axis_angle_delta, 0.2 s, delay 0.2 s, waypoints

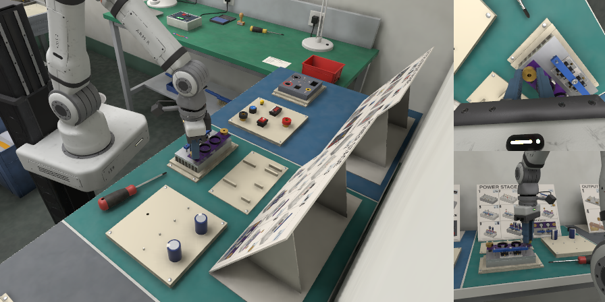R 454 1 78, 0 0 -100, -60 80 0, 23. Camera 790 -610 671, -28 71 -65, 92 39 3

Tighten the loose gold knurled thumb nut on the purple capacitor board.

position: 0.0 0.1 0.0; rotation: 0.00 0.00 -1.00 12.3; gripper: 3.2
